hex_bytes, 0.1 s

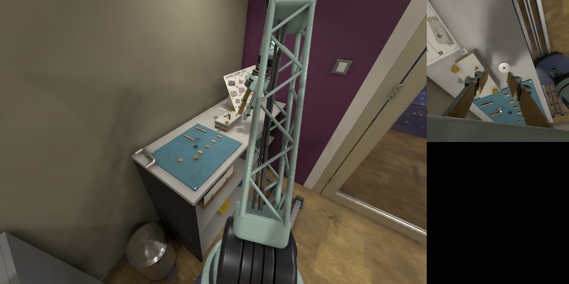R 189 514 916, -28 96 -7, 27 1 -96, 60. Head -53 39. Camera 618, 0 63 77, 100 0 0

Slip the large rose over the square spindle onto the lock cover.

83D87085F8348AD90CA8B800800
